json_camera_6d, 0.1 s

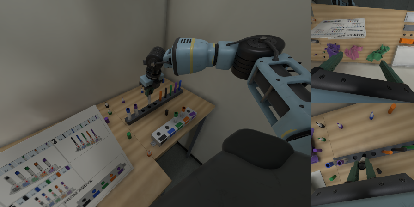R -33 -58 624, -18 57 80, 76 -44 48, 19. L -502 6 43, 0 74 67, -86 35 -38, 110. Base. Head -31 42. Camera 523, 0 -74 -67
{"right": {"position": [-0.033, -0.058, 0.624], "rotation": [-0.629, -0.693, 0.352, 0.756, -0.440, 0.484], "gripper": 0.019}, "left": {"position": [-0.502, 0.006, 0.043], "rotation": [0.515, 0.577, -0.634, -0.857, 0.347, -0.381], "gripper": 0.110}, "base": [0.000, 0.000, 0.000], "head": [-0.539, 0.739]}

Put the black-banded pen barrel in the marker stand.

{"right": {"position": [-0.022, -0.044, 0.580], "rotation": [-0.630, -0.690, 0.356, 0.756, -0.441, 0.484], "gripper": 0.000}, "left": {"position": [-0.502, 0.006, 0.043], "rotation": [0.515, 0.578, -0.634, -0.857, 0.347, -0.380], "gripper": 0.110}, "base": [0.000, 0.000, 0.000], "head": [-0.538, 0.739]}
